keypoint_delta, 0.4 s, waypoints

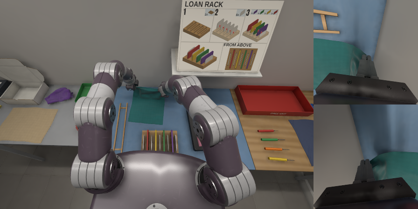R 58 765 613, 4 78 62, -7 62 -78, 2. L -162 762 633, 3 93 36, 8 -36 93, 2. Base. Head 5 57. Camera 1675, 0 84 54, 100 0 0

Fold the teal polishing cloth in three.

R501516511499503496499497503 L500517508500499500501497509 E501500
